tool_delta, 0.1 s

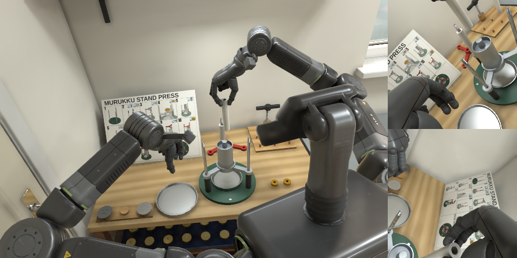R 55 448 775, 0 100 0, -97 0 24, 12, tips 14 34 124, 23 60 124, 5 63 125, -10 43 56, -22 42 51. L -117 538 596, 0 100 0, -24 0 -97, 44, tips 15 -17 124, 23 -76 125, 6 -76 125, -10 -40 66, -22 -39 59. Base. Camera 794, -6 58 82, 99 11 0

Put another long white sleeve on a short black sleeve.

R544528479500500500488t501519493i498491497m500489496r500500500l501499501 L500500500500500500501t500500500i500500500m500500500r500500500l500500500 B500500500
